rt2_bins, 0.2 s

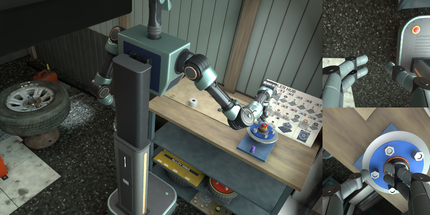R 440 -497 1025, -1 0 -100, 75 -66 -1, 24, tips 0 -21 145, 12 20 147, -12 20 147. L 104 330 659, -2 12 -99, -8 -99 -12, 30, tips 0 24 145, 12 -23 147, -12 -23 147. Base. Camera -889 -731 2028, 64 45 -62, 61 -79 6

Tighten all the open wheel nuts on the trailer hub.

0 131 129 128 129 126 179 206 128 128 128 128 128 128 128 128 128 128 128 128 128 128 128 195 128 128 128 128 128 128 128 128 128 128 128 128
